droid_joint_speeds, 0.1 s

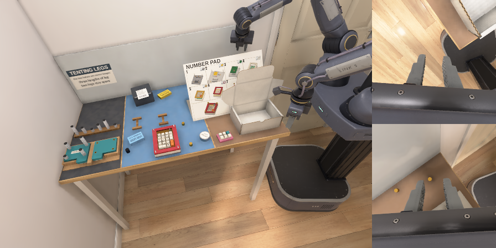R joints -17 40 -11 73 -41 88 126, 526 -272 1097, -14 -50 -85, -96 29 -2, 30. L joints 15 23 23 119 -40 49 6, 383 201 975, 0 0 -100, -50 -87 0, 27. Torso joints 572. Base. Camera 739 790 1590, 10 -70 -71, -99 -5 -10

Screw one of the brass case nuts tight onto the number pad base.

[0.50, 0.46, -0.02, -0.76, 0.45, -0.04, 0.05, 0.73, 0.00, 0.00, 0.00, 0.00, 0.00, 0.00, 0.00, 0.75, 0.000, 0.000, 0.000, 0.00]
